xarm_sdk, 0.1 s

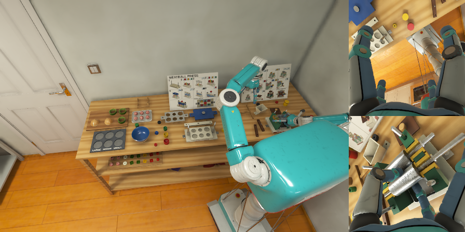R 394 -411 96, 69 -13 -71, -69 17 -71, 26, tips 0 -18 123, 98 0 107, 0 21 124, -97 0 108. L 468 -40 418, 1 0 -100, -1 -100 0, 126, tips 0 73 123, 73 0 123, 0 -73 123, -73 0 123. Base. Camera -182 633 1211, 62 -19 -76, -34 -94 -4
right.set_servo_cartesian([394.3, -410.9, 96.3, -135.1, 1.3, -102.2])
right.set_gripper_position(178)
right.move_thumb(0.0, -18.3, 122.8)
right.move_index(98.0, 0.0, 106.5)
right.move_middle(0.0, 21.5, 123.8)
right.move_ring(-96.9, 0.0, 107.8)
left.set_servo_cartesian([467.7, -40.3, 417.7, -179.9, -0.4, -0.4])
left.set_gripper_position(850)
left.move_thumb(0.0, 72.7, 123.1)
left.move_index(72.8, 0.0, 123.1)
left.move_middle(0.0, -72.8, 123.1)
left.move_ring(-72.8, 0.0, 123.1)
base.move(0.0, 0.0, 0.0)

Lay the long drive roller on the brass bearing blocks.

right.set_servo_cartesian([394.0, -411.0, 96.3, -135.1, 1.4, -102.2])
right.set_gripper_position(208)
right.move_thumb(0.0, -22.3, 121.8)
right.move_index(98.1, 0.0, 106.4)
right.move_middle(0.0, 23.5, 122.8)
right.move_ring(-95.0, 0.0, 108.9)
left.set_servo_cartesian([467.7, -40.3, 417.6, -179.9, -0.3, -0.4])
